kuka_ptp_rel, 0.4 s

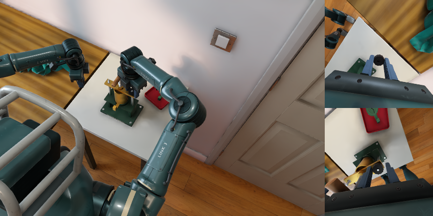R joints 111 13 -118 77 -64 73 81, 518 -51 200, 0 0 -100, -42 -91 0, 38. L joints 82 35 -89 81 -96 86 157, 535 190 121, 0 0 -100, 93 36 0, 28. Torso joints 413. Base. Camera -45 -272 1138, 49 8 -87, 30 -95 9

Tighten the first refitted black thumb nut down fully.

R: PTP_REL {A1 -2.55, A2 1.09, A3 3.98, A4 -0.03, A5 -3.65, A6 2.46, A7 -42.76}
L: PTP_REL {A1 -0.06, A2 -0.02, A3 -0.03, A4 -0.03, A5 -0.04, A6 -0.07, A7 0.00}
L: GRIP(1.5)
